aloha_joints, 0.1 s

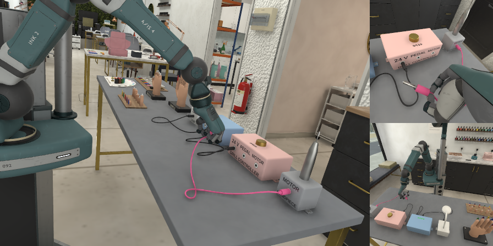R joints -58 22 103 33 52, 321 490 82, -42 22 -88, 89 25 -37, 0, tips 17 37 106, 19 53 107, 7 44 63. Torso joints 492. Base. Camera 843 -116 396, -68 66 -32, 65 75 14
[-1.016, 0.383, 1.798, 0.572, 0.910, 0.00, 0.017, 0.037, 0.106, 0.019, 0.053, 0.107, 0.007, 0.044, 0.063, 0.492, 0.000, 0.000, 0.000]

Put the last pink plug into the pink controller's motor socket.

[-0.943, 0.492, 1.646, 0.700, 1.084, 0.00, 0.019, 0.045, 0.101, 0.021, 0.044, 0.102, 0.007, 0.044, 0.063, 0.492, 0.000, 0.000, 0.000]
